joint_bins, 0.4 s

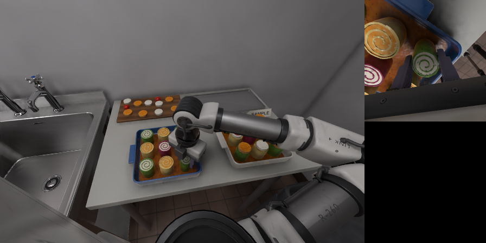R joints 50 100 -77 144 -73 89 -72, 494 116 51, -1 0 -100, -22 -97 0, 41. Torso joints 596. Base. Head 22 45. Camera 245 30 510, 66 26 -71, 37 -93 0

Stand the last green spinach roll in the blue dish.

128 128 128 128 128 128 128 153 128 128 128 128 128 128
